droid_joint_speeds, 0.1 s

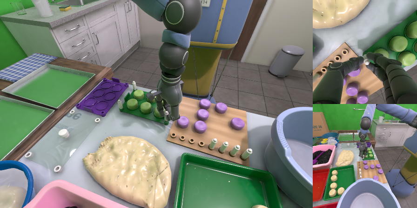R joints 110 26 -119 103 -70 15 -57, 750 -112 71, -4 -4 -100, -74 -67 5, 5, tips 0 -14 177, 15 13 178, -15 14 178. Torso joints 563. Camera 1119 -44 520, -66 -20 -72, -27 96 -2

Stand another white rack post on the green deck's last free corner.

[-0.02, 0.01, -0.01, 0.00, 0.01, -0.02, 0.00, 1.00, 0.000, 0.000, 0.000, 0.000, 0.000, 0.000, 0.000, 0.000, 0.000, 0.000]
